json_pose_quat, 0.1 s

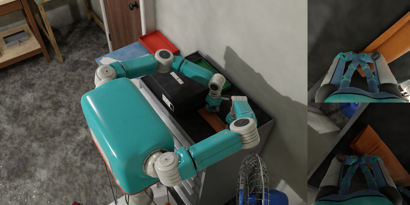R 523 -124 984, 1 -1 -100, -1 100 -1, 5, tips 0 -11 120, 6 0 118, 0 8 120, -7 0 119. L 519 35 984, 0 0 -100, 0 -100 0, 0, tips 0 9 120, 7 0 119, 0 -4 118, -7 0 119. Base. Camera -229 -694 2277, 30 56 -77, 86 -51 -4
{"right": {"position": [0.523, -0.124, 0.984], "rotation": [0.003, -0.005, 1.000, -0.004], "gripper": 0.005, "thumb": [0.000, -0.011, 0.120], "index": [0.006, 0.000, 0.118], "middle": [0.000, 0.008, 0.120], "ring": [-0.007, 0.000, 0.119]}, "left": {"position": [0.519, 0.035, 0.984], "rotation": [0.001, 1.000, -0.002, 0.000], "gripper": 0.000, "thumb": [0.000, 0.009, 0.120], "index": [0.007, 0.000, 0.119], "middle": [0.000, -0.004, 0.118], "ring": [-0.007, 0.000, 0.119]}, "base": [0.000, 0.000, 0.000]}

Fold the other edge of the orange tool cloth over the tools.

{"right": {"position": [0.530, -0.122, 0.982], "gripper": 0.024, "thumb": [0.000, -0.021, 0.123], "index": [0.021, 0.000, 0.123], "middle": [0.000, 0.021, 0.123], "ring": [-0.020, 0.000, 0.123]}, "left": {"position": [0.526, 0.033, 0.982], "gripper": 0.024, "thumb": [0.000, 0.021, 0.123], "index": [0.021, 0.000, 0.123], "middle": [0.000, -0.021, 0.123], "ring": [-0.021, 0.000, 0.123]}}
